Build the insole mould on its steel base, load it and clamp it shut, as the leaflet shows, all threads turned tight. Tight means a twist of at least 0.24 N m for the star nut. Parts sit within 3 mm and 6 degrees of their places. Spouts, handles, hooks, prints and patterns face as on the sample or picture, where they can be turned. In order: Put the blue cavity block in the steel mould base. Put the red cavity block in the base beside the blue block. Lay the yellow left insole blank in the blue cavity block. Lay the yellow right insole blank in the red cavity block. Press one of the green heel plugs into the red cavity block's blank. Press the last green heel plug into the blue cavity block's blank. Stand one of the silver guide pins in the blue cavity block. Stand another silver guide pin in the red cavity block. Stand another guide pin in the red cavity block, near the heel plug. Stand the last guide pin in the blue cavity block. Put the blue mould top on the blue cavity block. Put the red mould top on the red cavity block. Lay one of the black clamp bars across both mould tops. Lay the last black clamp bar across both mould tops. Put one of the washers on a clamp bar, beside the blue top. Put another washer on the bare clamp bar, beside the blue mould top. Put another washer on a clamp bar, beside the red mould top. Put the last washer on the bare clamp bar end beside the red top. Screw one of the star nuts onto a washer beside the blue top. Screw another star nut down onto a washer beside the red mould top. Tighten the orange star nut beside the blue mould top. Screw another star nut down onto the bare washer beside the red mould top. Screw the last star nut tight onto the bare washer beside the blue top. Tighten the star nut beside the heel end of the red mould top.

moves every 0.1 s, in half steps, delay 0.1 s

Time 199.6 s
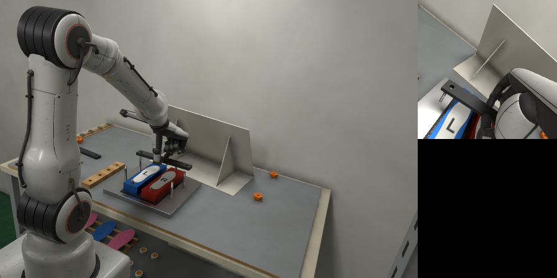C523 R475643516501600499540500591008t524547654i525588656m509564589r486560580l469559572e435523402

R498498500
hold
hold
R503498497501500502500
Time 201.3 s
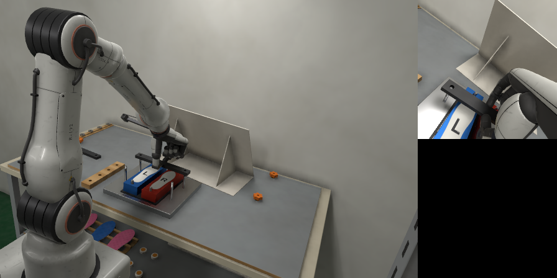C523 R475647516497600501541500591008t524547654i525588656m509564589r486560580l469559572e436524405

R500506498500500498500
R500506498499502498500
R499506498499502498500
R499506498
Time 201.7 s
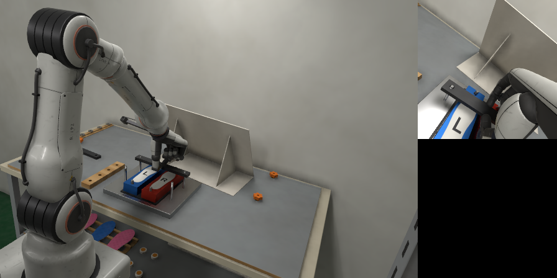C523 R475649516499600500542500591008t524547654i525588656m509564589r486560580l469559572e437524407

R499506498500500498500
R500506498
R500506498
R500506498
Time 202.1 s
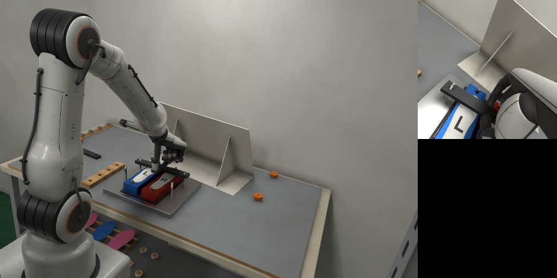C523 R475651516500600500542500591008t524547654i525588656m509564589r486560580l469559572e437524408

R499508498
R499508498
hold
hold
